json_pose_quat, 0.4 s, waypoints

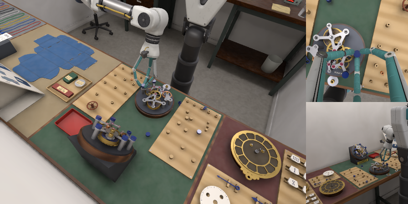R 339 -103 950, 34 5 -94, -32 -94 -16, 16, tips 0 -14 199, 13 7 199, -12 7 200. Camera 827 175 1547, -56 -25 -79, -50 86 8
{"arm": {"position": [0.339, -0.103, 0.950], "rotation": [0.053, -0.969, 0.172, -0.166], "gripper": 0.016, "thumb": [0.000, -0.014, 0.199], "index": [0.013, 0.007, 0.199], "middle": [-0.012, 0.007, 0.200]}}

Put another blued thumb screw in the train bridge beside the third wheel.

{"arm": {"position": [0.339, -0.103, 0.944], "rotation": [0.054, -0.971, 0.173, -0.156], "gripper": 0.000, "thumb": [0.000, -0.007, 0.197], "index": [0.003, 0.000, 0.195], "middle": [-0.003, 0.001, 0.196]}}
